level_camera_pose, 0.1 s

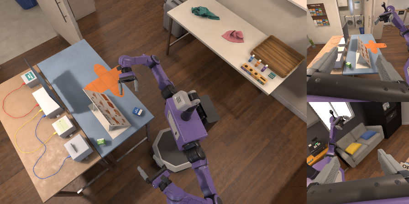R -142 1056 594, 13 22 -97, -96 27 -7, 94. L -17 1044 154, -64 17 75, 76 24 60, 94. Base. Camera 1574, 1 90 44, 100 -1 0
R464764398513522403404527493094 L496761288436517575576524560094 B500500500

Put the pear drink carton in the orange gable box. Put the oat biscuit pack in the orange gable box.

R465764398 B503500435
